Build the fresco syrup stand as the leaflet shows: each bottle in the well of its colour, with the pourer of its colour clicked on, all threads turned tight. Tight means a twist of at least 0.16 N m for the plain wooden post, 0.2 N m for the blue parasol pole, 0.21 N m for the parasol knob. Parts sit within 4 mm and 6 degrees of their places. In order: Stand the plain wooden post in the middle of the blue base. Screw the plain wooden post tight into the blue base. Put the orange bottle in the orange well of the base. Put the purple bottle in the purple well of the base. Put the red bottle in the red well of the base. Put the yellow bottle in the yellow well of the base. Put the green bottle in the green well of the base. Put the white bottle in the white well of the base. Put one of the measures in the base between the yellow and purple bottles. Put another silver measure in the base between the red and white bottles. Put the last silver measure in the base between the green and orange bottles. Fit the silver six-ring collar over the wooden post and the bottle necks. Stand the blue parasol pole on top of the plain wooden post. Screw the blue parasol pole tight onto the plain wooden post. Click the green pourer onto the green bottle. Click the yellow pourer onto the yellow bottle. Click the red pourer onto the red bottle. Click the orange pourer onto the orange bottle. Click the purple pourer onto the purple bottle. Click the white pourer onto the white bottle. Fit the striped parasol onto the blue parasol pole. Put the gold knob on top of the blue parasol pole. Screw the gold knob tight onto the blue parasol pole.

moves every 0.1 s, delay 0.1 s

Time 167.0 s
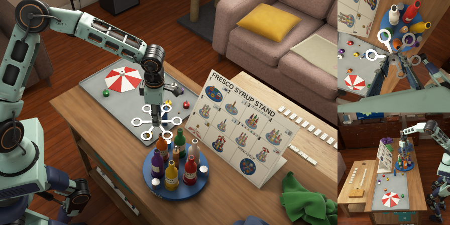C549 R487729447500600500493500400032e406626455

R531507466500491499500
R524513473499493499500
R516516483499495499500
R508516491500497499500
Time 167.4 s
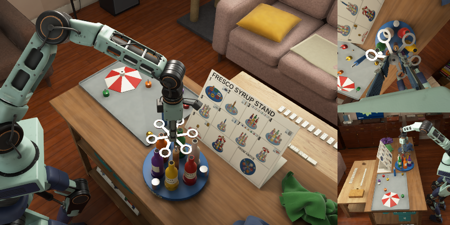C549 R501732432499600500507500400032e420632449

R502510497
hold
hold
hold
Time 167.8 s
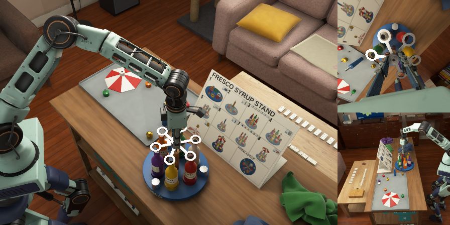C549 R503737430500600500510500401032e423634448

hold
R501502501500496500500
R501504501500492500500
R501506501
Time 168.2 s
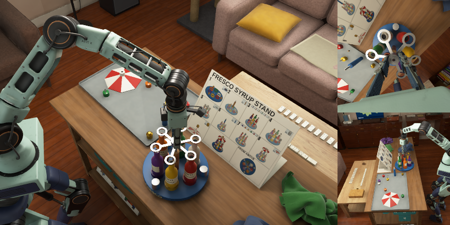C549 R503737430500600500516500401032e424634448

R500506501500498500500
R500506500
R500505500
R500505500
